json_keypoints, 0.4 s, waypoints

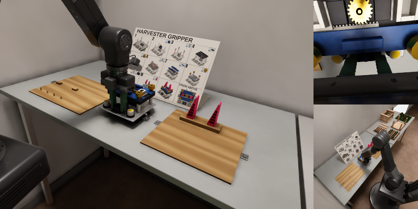R 437 -181 51, 0 0 -100, -22 -97 0, 33. Base. Camera -116 -477 399, 85 24 -47, 31 -95 7
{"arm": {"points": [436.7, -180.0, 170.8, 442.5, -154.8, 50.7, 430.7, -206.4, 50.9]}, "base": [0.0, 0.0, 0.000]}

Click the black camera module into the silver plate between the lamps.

{"arm": {"points": [437.4, -179.9, 172.0, 444.0, -149.7, 51.9, 429.9, -211.0, 52.2]}, "base": [0.1, 0.0, 0.000]}
